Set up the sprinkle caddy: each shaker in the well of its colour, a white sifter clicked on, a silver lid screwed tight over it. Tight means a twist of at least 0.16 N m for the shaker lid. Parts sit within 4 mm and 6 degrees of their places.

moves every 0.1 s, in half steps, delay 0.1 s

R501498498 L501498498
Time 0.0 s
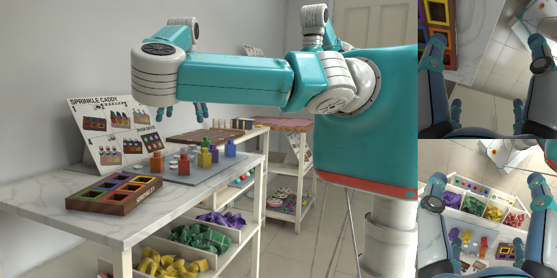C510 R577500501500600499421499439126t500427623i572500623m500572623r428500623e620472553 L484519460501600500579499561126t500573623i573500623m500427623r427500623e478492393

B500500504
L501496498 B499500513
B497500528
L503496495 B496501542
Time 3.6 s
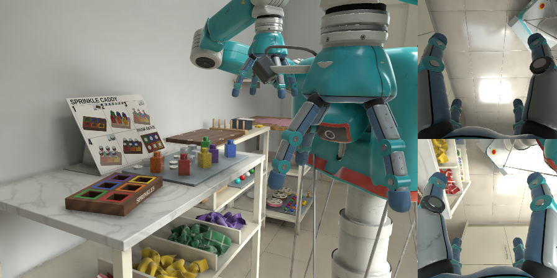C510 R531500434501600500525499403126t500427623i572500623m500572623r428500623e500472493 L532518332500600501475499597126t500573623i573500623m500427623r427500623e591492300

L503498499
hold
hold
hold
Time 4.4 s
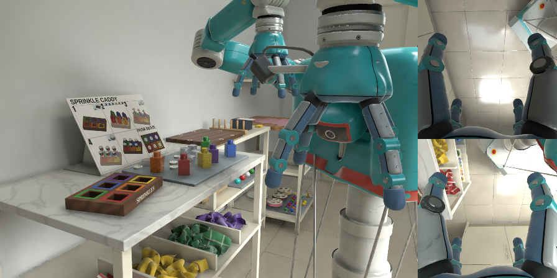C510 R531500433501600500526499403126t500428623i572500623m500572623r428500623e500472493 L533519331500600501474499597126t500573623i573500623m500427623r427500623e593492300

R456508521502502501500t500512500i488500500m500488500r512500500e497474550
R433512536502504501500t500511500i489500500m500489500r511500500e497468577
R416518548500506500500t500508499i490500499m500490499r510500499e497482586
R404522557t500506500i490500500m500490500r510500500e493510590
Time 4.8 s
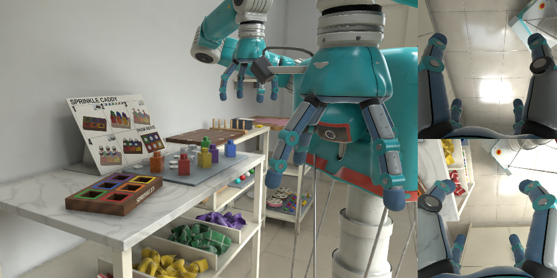C510 R517503440500600500523500403105t500441623i559500624m500559624r441500624e499467508 L533519331500600501474499597126t500573623i573500623m500427623r427500623e593492300

R402524567500504500500t500505500i489500500m500489500r511500500e498514589
R406526576500506500500t500506500i488500500m500488500r512500500e506508595
R416526583499506502500t500507500i489500500m500489500r511500500e511514590
R424526590501504503500t500508500i489500500m500489500r511500500
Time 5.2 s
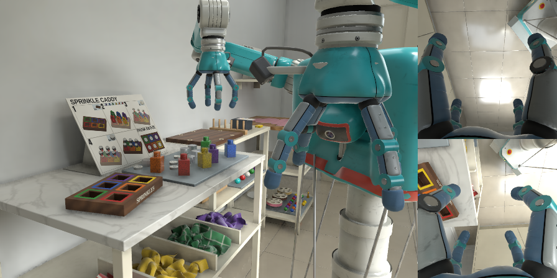C510 R495511460500600500519500402082t500449623i545500623m500545623r455500623e500470528 L533519331500600501474499597126t500573623i573500623m500427623r427500623e593492300

R431526598502504501500t500508500i488500500m500488500r512500500
R441526605500506500500t500508500i495500500m500495500r505500500
R451526607500506500500t500508500i495500500m500495500r505500500
R462526613500504500500t500505500
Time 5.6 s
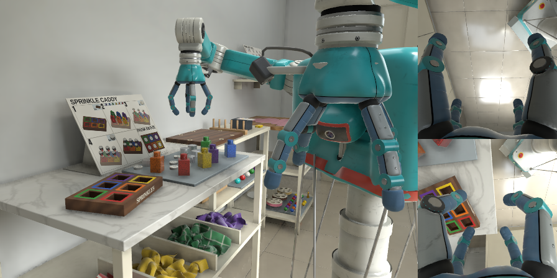C510 R483517483501600500515500401065t500459623i537500623m500537623r463500623e507476547 L533519331500600501474499597126t500573623i573500623m500427623r427500623e593492300

R469526616500504500500t500509498i484500496m500484496r516500496e555506588
R480528617500504500500t500503500i498500500m500498500r502500500e562500582
R489534613502506501500t500505500
R495542600502506501500
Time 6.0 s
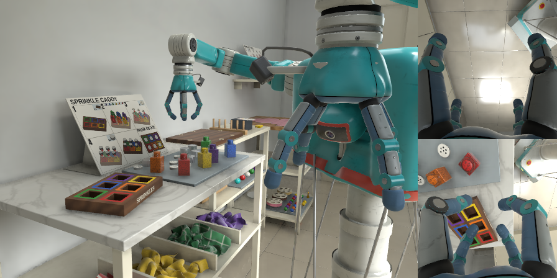C510 R479525508500600500512500401055t500464623i532500623m500532623r468500623e520477565 L533519331500600501474499597126t500573623i573500623m500427623r427500623e593492300

R500546580500504500500
R503546553500504500500
R503538526
R502522510500502500500
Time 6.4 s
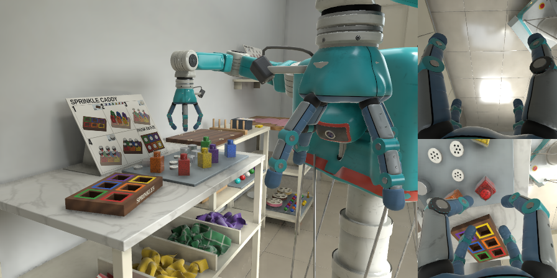C510 R480535518500600500509500400055t500466623i534500623m500534623r466500623e528479572 L533519331500600501474499597126t500573623i573500623m500427623r427500623e593492300

hold
hold
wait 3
R503494499
hold
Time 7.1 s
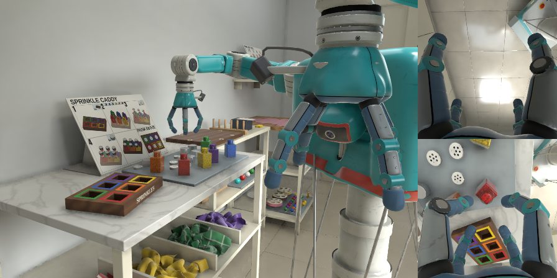C510 R480535518500600500509500400055t500466623i534500623m500534623r466500623e528479572 L533519331500600501474499597126t500573623i573500623m500427623r427500623e593492300

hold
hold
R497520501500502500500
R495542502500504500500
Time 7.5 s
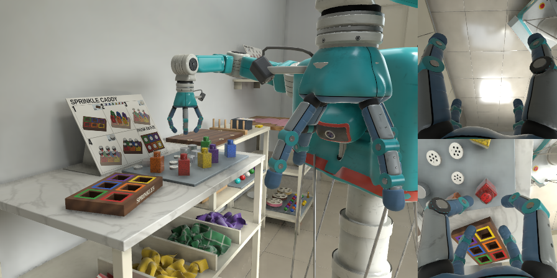C510 R479537518500600500508500400055t500466623i534500623m500534623r466500623e527479572 L533519331500600501474499597126t500573623i573500623m500427623r427500623e593492300

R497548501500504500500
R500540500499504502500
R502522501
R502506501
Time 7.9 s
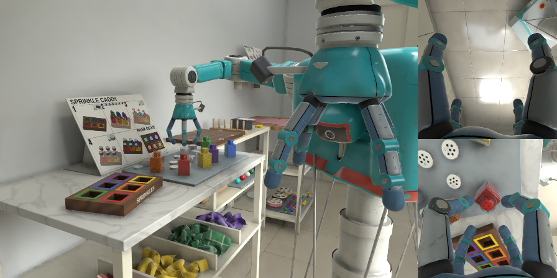C510 R479546519500600500506500400055t500466623i534500623m500534623r466500623e527483572 L533519331500600501474499597126t500573623i573500623m500427623r427500623e593492300

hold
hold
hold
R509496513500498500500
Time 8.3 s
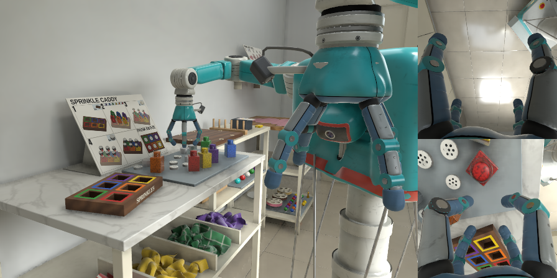C510 R479546519500600500506500400055t500466623i534500623m500534623r466500623e527483572 L533519331500600501474499597126t500573623i573500623m500427623r427500623e593492300

R519496529501496498500
R526496542501494498500
R530496548500494500500
R526496542500494500500
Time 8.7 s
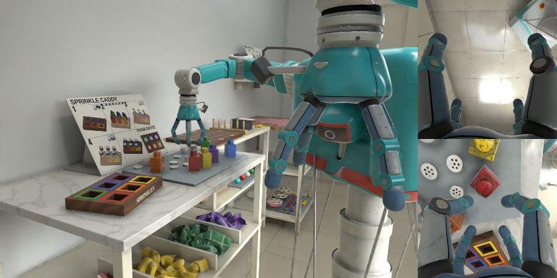C510 R484546528500600500510500401055t500466623i534500623m500534623r466500623e534479576 L533519331500600501474499597126t500573623i573500623m500427623r427500623e593492300

R521496530500494500500
R510498516
hold
hold
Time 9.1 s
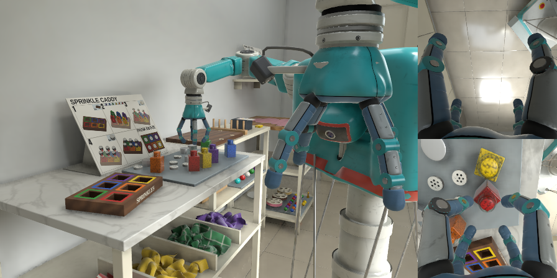C510 R486546531500600500512500401055t500466623i534500623m500534623r466500623e538477578 L533519331500600501474499597126t500573623i573500623m500427623r427500623e593492300

hold
R502526501
R503556504498498499500
R501562503
R500552500
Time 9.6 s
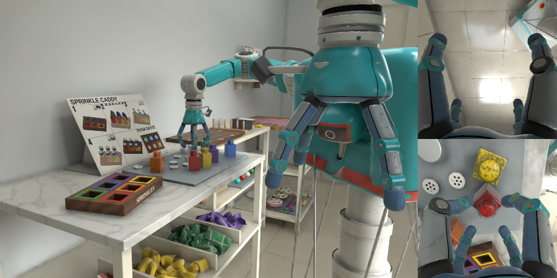C510 R486554531501600500513500401055t500466623i534500623m500534623r466500623e536481578 L533519331500600501474499597126t500573623i573500623m500427623r427500623e593492300

R503536499
R503520499
R502506501
hold
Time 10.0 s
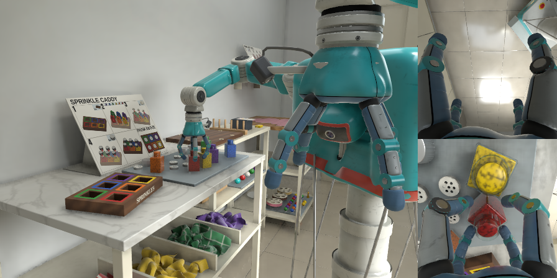C510 R486562531501600500513500401055t500466623i534500623m500534623r466500623e535483578 L533519331500600501474499597126t500573623i573500623m500427623r427500623e593492300

hold
Rt500508500i494500500m500494500r506500500
Rt500510500
Rt500505500
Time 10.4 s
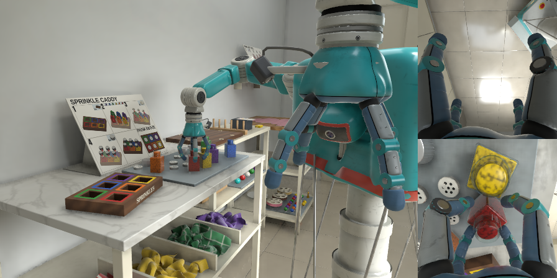C510 R486562531500600500513500401043t500473623i530500623m500530623r470500623e535483578 L533519331500600501474499597126t500573623i573500623m500427623r427500623e593492300

Rt500505500i494500500m500494500r506500500
R500494500t500501499i498500499m500498499r502500499
R500490500t500511496i484500494m500484494r516500494
R496470494499502502500t500518491i475500487m500474487r526500487
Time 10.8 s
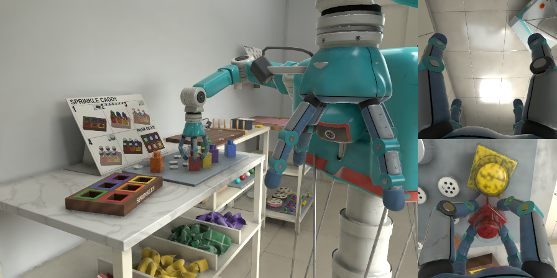C510 R486561531501600500513500401037t500476622i525500622m500526623r474500623e535483578 L533519331500600501474499597126t500573623i573500623m500427623r427500623e593492300

R491452482501506503500t500517492i477500489m500475488r524500488
R477446457502510501500t500516493
R461450431501512498500t500518492i476500488m500473487r526500487
R449466410500514500500t500521489i472500484m500470483r530500483
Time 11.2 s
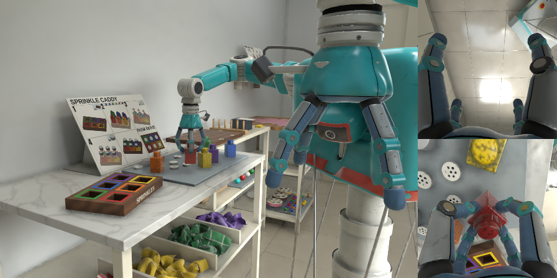C510 R481551522500600500507500400036t500476622i524500622m500526622r474500622e529484574 L533519331500600501474499597126t500573623i573500623m500427623r427500623e593492300

R443482398500514500500t500523488i469500482m500467481r533500481
R443490394500512500500r532500481e418530419
R443494394501512503500i470500483m500468481r532500482e423522408
R442496393501512503500t500522488m500468482r531500482e432520404
